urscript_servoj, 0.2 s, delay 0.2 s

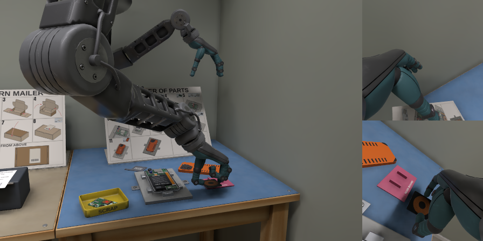R joints -22 22 -40 102 -32 -48 62, 285 -117 30, 0 0 -100, 100 -1 0, 24, tips 17 20 107, 18 74 108, 7 43 66, -10 41 58. L joints -11 19 -8 140 6 -89 20, 402 220 329, 0 0 -100, -100 0 0, 96, tips 15 12 123, 21 -106 124, 4 -106 125, -13 -107 122. Torso joints 589. Base. Camera -23 -805 368, 30 93 -20, 95 -30 1
servoj([-0.3830, 0.3909, -0.6919, 1.7798, -0.5609, -0.8417, 1.0876]) # right
rq_move(190) # right
set_thumb([0.017, 0.020, 0.107]) # right
set_index([0.018, 0.074, 0.108]) # right
set_middle([0.007, 0.043, 0.066]) # right
set_ring([-0.010, 0.041, 0.058]) # right
servoj([-0.1949, 0.3314, -0.1427, 2.4350, 0.1094, -1.5516, 0.3415]) # left
rq_move(0) # left
set_thumb([0.015, 0.012, 0.123]) # left
set_index([0.021, -0.106, 0.124]) # left
set_middle([0.004, -0.106, 0.125]) # left
set_ring([-0.013, -0.107, 0.122]) # left
set_torso([0.589])
set_base([0.000, 0.000, 0.0000])

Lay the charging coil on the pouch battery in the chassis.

servoj([-0.5133, 0.3295, -0.7775, 1.8239, -0.7825, -0.8998, 1.1925]) # right
rq_move(229) # right
set_thumb([0.017, 0.036, 0.102]) # right
set_index([0.019, 0.059, 0.102]) # right
set_middle([0.007, 0.044, 0.063]) # right
set_ring([-0.010, 0.043, 0.055]) # right
